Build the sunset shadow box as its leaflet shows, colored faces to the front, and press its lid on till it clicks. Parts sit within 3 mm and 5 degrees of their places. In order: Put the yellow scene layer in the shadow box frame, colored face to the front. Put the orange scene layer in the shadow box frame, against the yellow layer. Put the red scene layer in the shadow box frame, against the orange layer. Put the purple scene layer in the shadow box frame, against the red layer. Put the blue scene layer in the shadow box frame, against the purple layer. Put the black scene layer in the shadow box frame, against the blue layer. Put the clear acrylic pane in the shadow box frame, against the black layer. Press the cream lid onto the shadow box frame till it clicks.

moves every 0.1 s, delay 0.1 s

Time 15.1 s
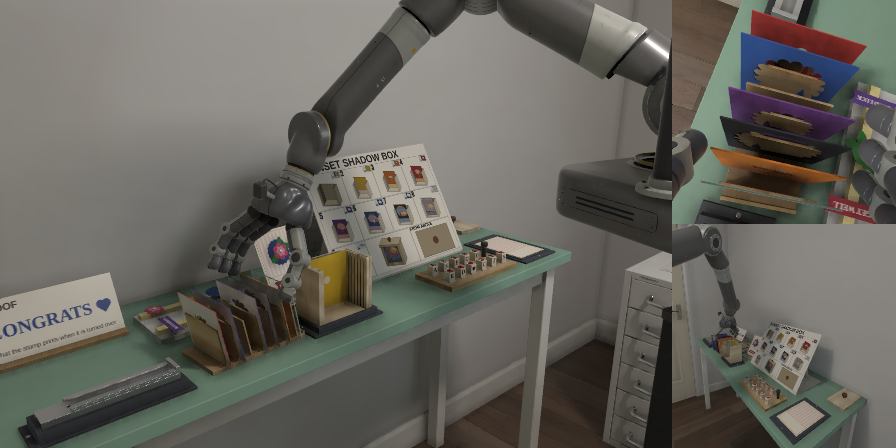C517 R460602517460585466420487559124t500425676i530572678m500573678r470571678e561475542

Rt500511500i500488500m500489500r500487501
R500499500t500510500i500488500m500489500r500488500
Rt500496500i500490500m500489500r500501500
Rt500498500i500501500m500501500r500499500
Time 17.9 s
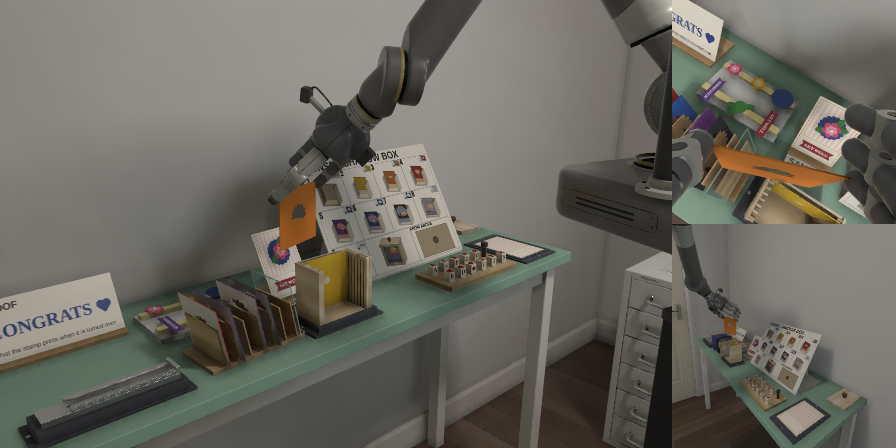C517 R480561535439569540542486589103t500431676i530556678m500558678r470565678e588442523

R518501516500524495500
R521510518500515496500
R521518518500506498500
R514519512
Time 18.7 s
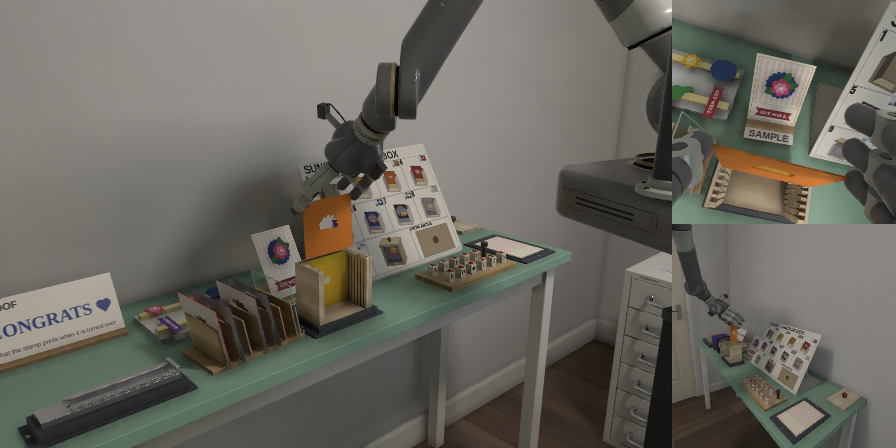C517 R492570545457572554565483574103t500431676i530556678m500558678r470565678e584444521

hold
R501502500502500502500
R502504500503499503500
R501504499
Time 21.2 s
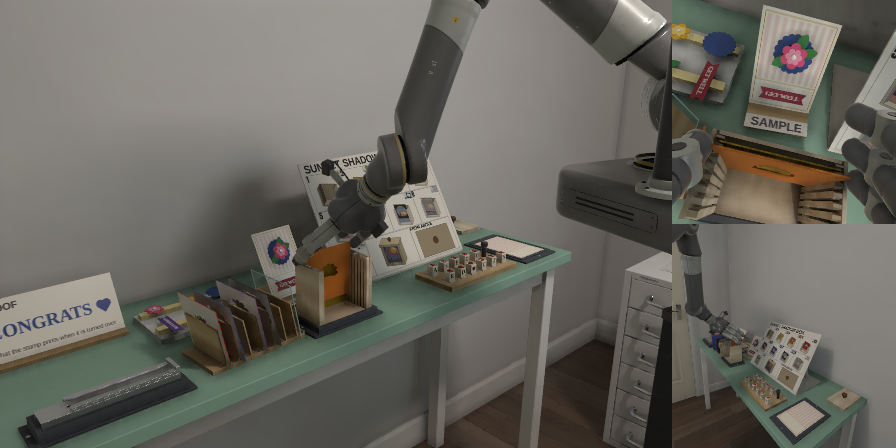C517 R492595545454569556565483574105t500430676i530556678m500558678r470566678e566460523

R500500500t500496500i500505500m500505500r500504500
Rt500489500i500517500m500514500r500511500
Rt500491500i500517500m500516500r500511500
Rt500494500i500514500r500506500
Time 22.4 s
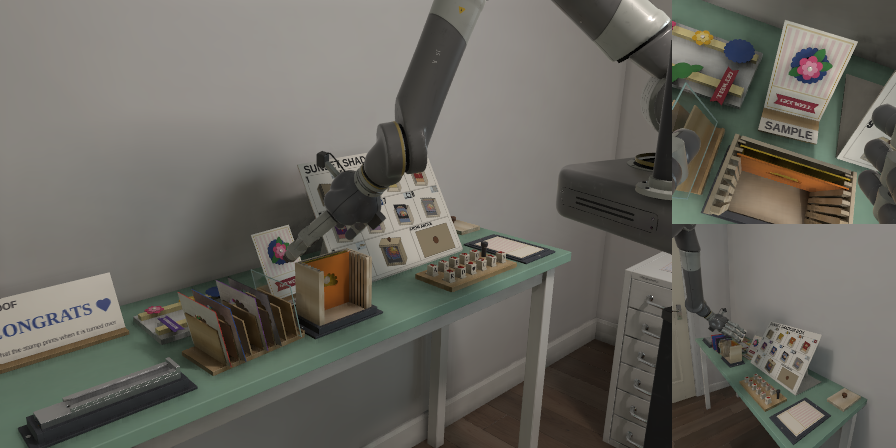C517 R488590540449570550557485581134t500420676i530577679m500577679r470577678e569457524

R471490474497474500500e510497519
R471492474497472499500e508500522
R471494476498472499500e505502520
R472496476499472498500
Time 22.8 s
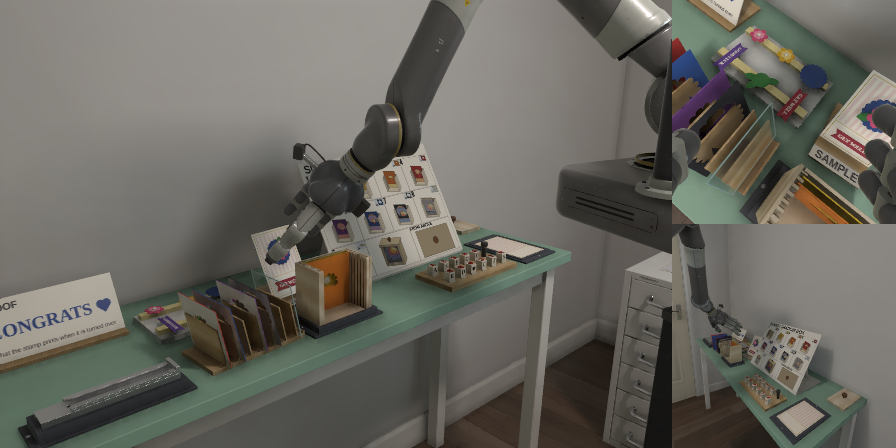C517 R473586527434573521516487598134t500420676i530578679m500577678r470577678e573455531

R472496476499471497500
R471496477500472497500
R471498476500472496500
R469500474501472496500
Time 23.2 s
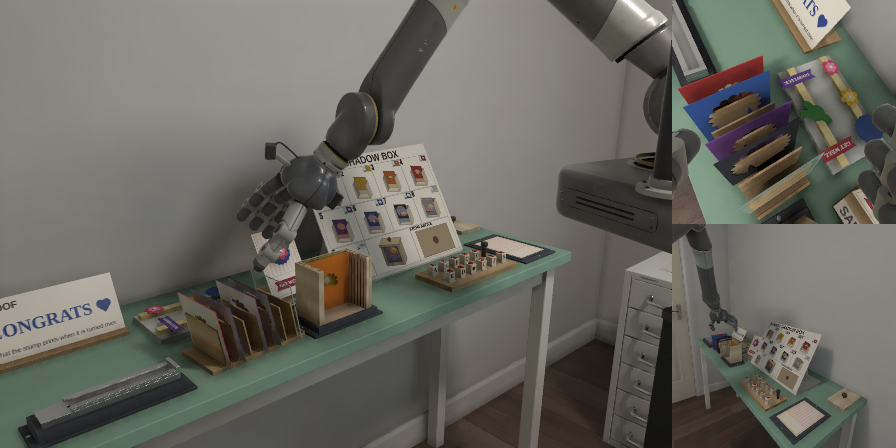C517 R462585517435576496479487597134t500420676i530578679m500577678r470577678e572458534

R467500473502472496500
R465502471503473496500
R463504469504474495500
R465509470504477495500
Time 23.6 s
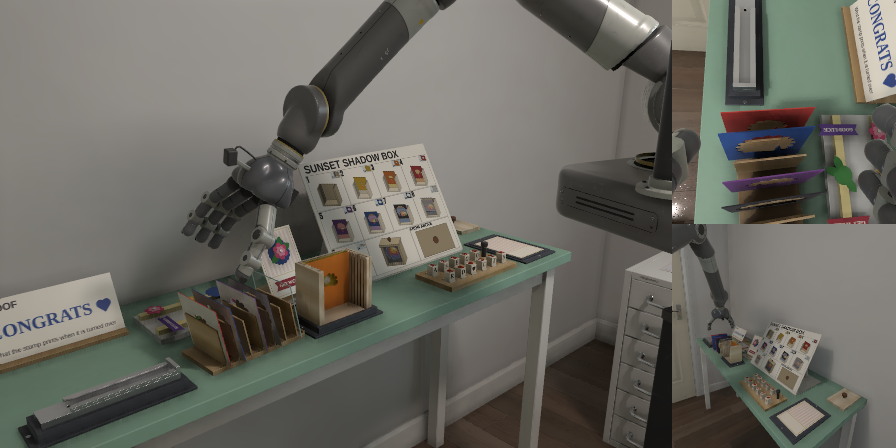C517 R447585504447581474440486579134t500420676i530578679m500577678r470577678e562466528

R470513474503482496500
R480515483502488498500
R490515492501493499500
R497511497500497500500
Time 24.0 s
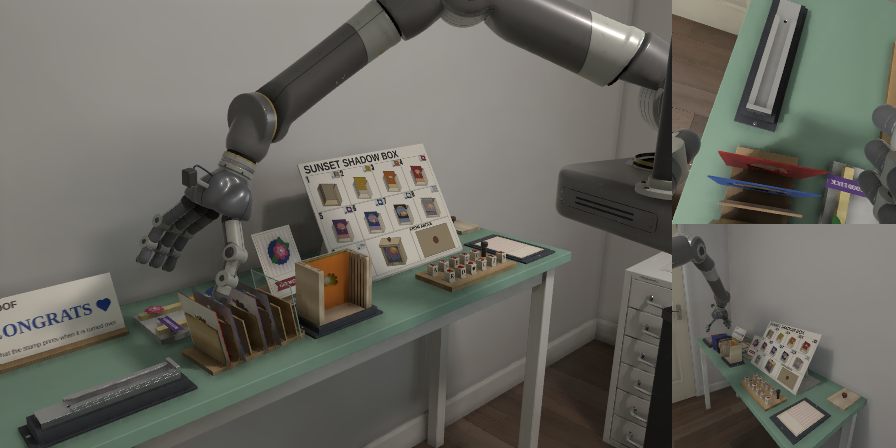C517 R436591494460585466422487561134t500420676i530578679m500577678r470577678e550482521

hold
hold
R501500500
hold
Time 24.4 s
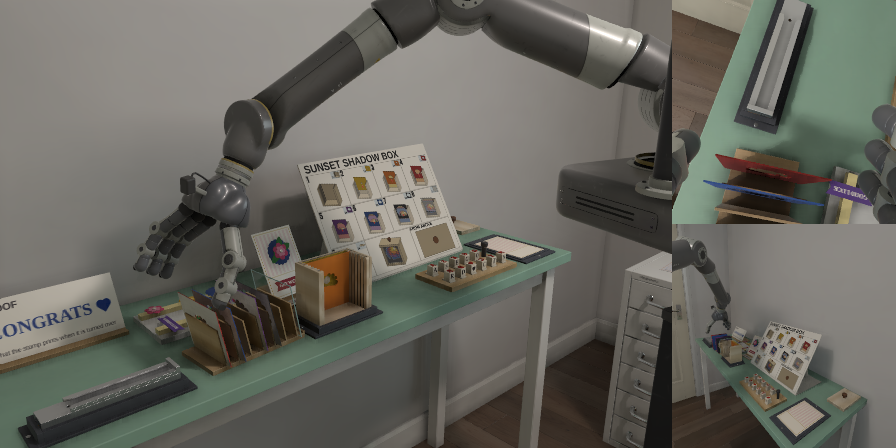C517 R435593494460585465421487559134t500420676i530578679m500577678r470577678e549485521

R500501500t500506500i500496499m500496499r500494500
R501506501
R502511502i500496500m500496500
R503515502t500499500i500499500m500499500r500499500
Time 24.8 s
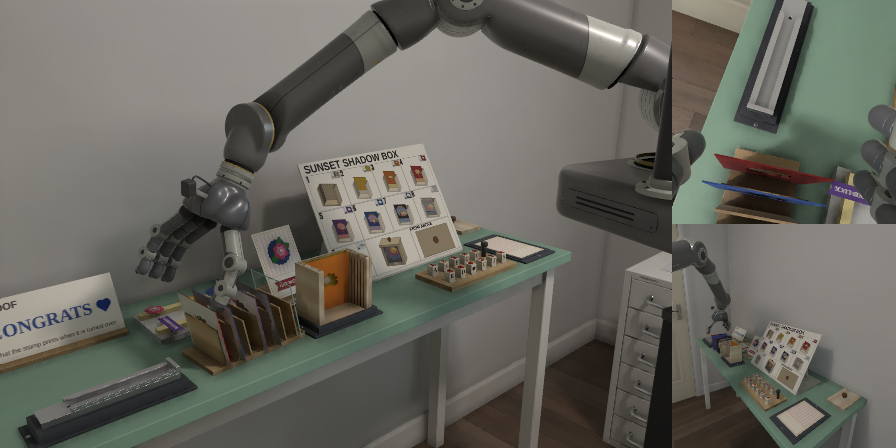C517 R436595494460585465421487559125t500425676i530574678m500574678r470572678e548485521

R503515502t500502501i500498501m500498501r500498501
R502513503t500501500i500498500m500499500r500499500
R502509502t500502500m500498500r500497500
Rt500503500i500498500m500497500r500497500
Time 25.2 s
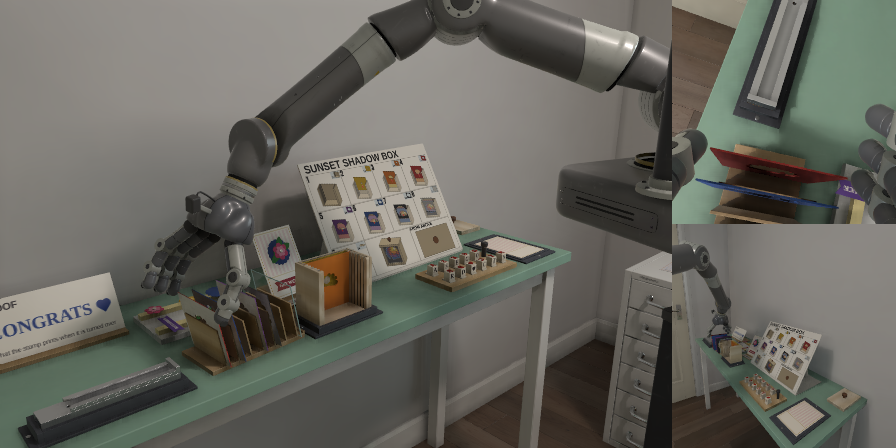C517 R437602495460585465421487559123t500426676i530571678m500572678r470571678e547489523

Rt500507500i500493500m500493500r500493500
Rt500511500i500488500m500488500r500488500
Ri500488500m500488500r500488500
Rt500496500i500488500m500488500r500501500
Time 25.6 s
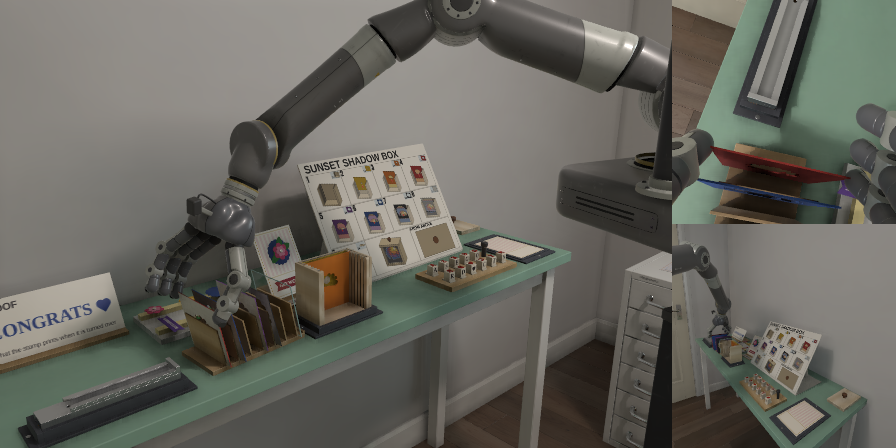C517 R437602495460585465421487560108t500431676i530562678m500562678r470565678e547489523

Rt500499500i500502500m500502500r500498500
Rt500502500i500504500m500504500r500497500
R499497500
R498488499t500508500i500498500m500498500r500493500
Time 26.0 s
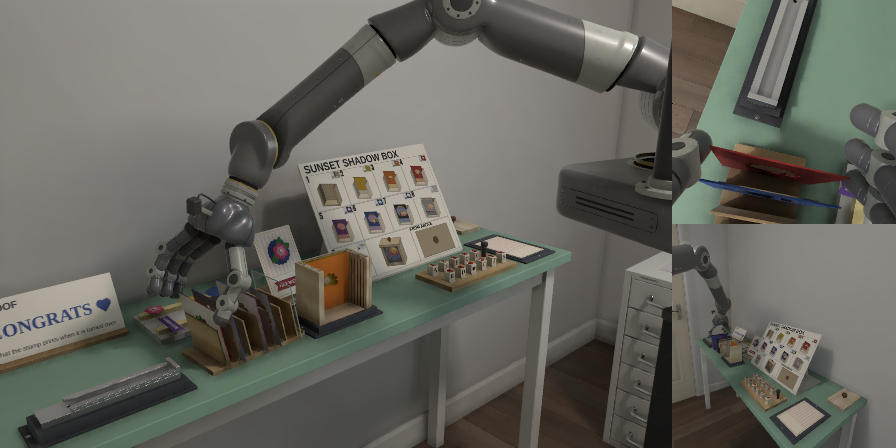C517 R437602495460585465421487559107t500430676i530560678m500560678r470565678e547489523

R497476497
R496463495i500497500m500497500
R495454495i500498500r500492501
R495450495500501500500
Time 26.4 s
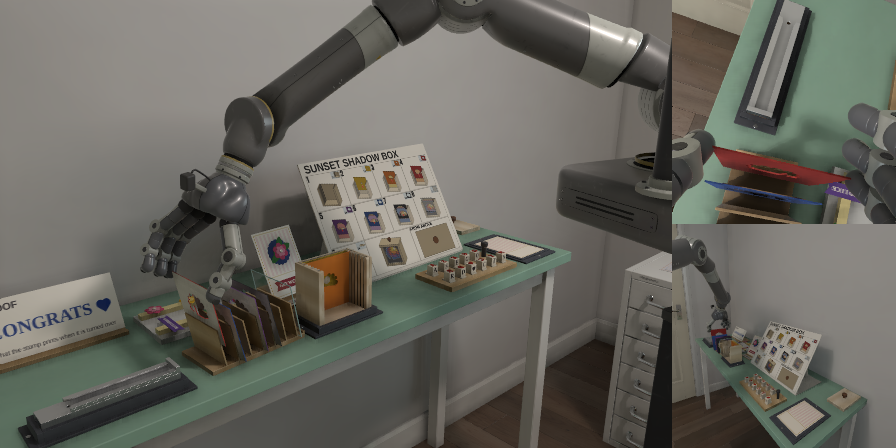C517 R435589493460585465421487560103t500432676i530558678m500558678r470566677e549484521

R500452499499504501500
R513464510498510504500
R524476521497515507500
R530483525496519508500
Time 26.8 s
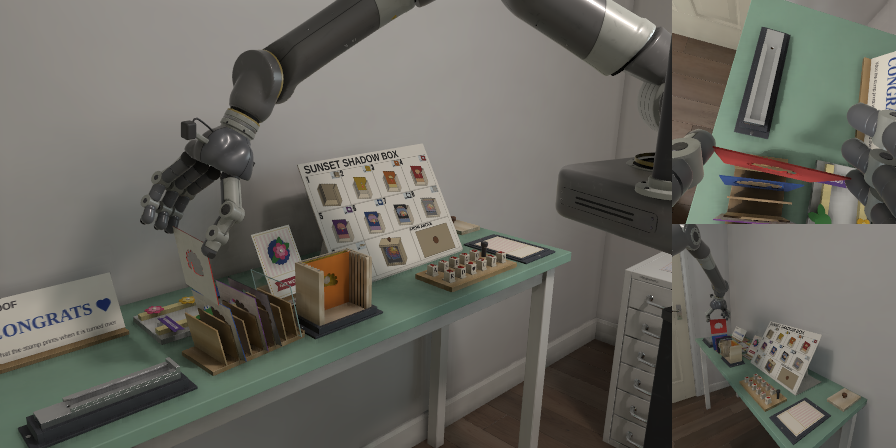C517 R438571496452582469429484568102t500432676i530557678m500558678r470566678e556470519

R532486526495522508500
R532490525495524508500
R531493524495525507500
R528495522496525506500
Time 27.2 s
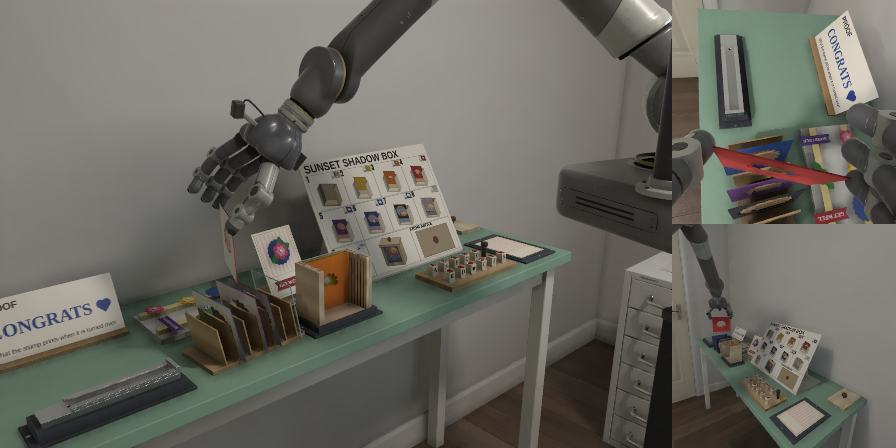C517 R451565508433573483459483590102t500432676i530557678m500558678r470566678e572454527

R526495521497525506500
R526495519497526505500
R525496519497526504500
R524496519498526502500e508490481
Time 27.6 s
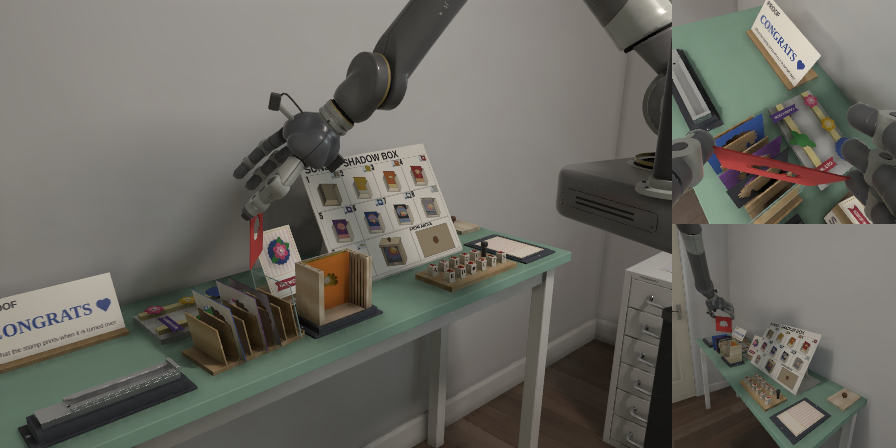C517 R463563517426566508498487599102t500432676i530557678m500558678r470566678e582448529

R524497520498527500500e506491478
R524497521499526498500e504491472
R523497520500525496500e503493474
R524498520500525494500e501497481
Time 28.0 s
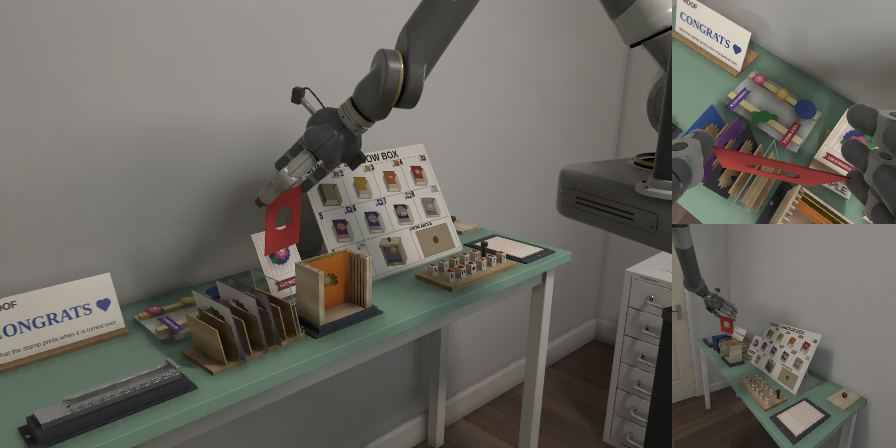C517 R475561528434567534537490592102t500432676i530557678m500558678r470566678e586443520

R528500524501525493500e498499484
R530505525501521493500
R528512523501512495500
R522517519501505498500
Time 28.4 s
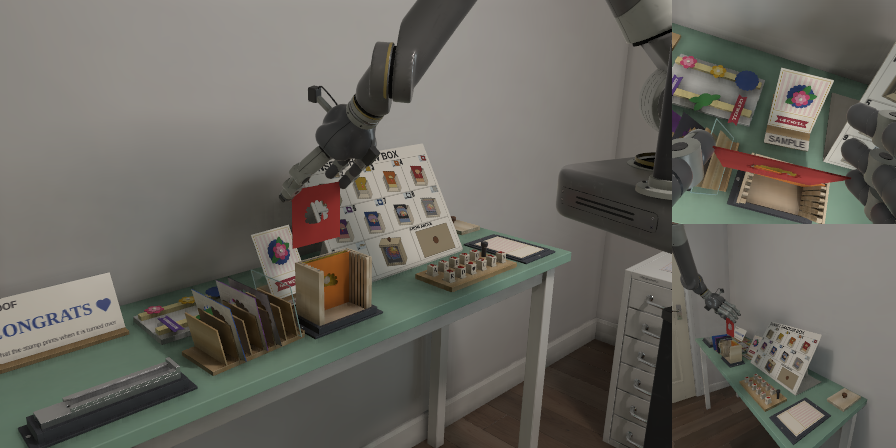C517 R488563538455572553564485575102t500432676i530557678m500558678r470566678e587441514

R512518511
R504515504
hold
hold
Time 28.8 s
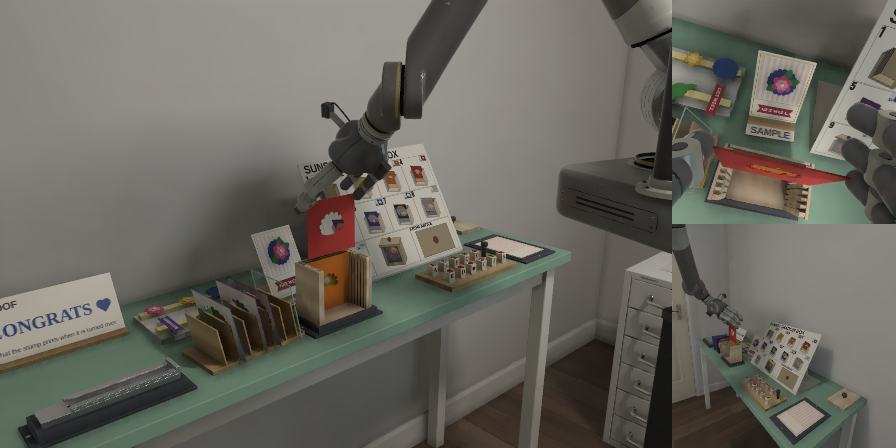C517 R493570543457572554566484574102t500432676i530557678m500558678r470566678e585443515

R500499500
hold
R499501500501500500500
R500504500502500501500
